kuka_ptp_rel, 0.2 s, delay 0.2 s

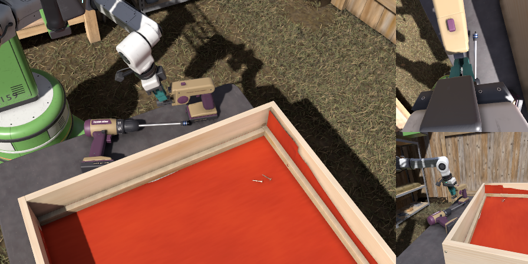R joints -132 78 95 112 -60 -79 -58, 451 453 132, 8 33 -94, 97 -25 0, 10. Torso joints 351. Camera 1314 104 1178, -52 30 -80, 45 89 4

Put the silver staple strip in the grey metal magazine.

PTP_REL {A1 -0.11, A2 -0.06, A3 0.08, A4 0.00, A5 0.07, A6 0.08, A7 0.08}
GRIP(7.2)
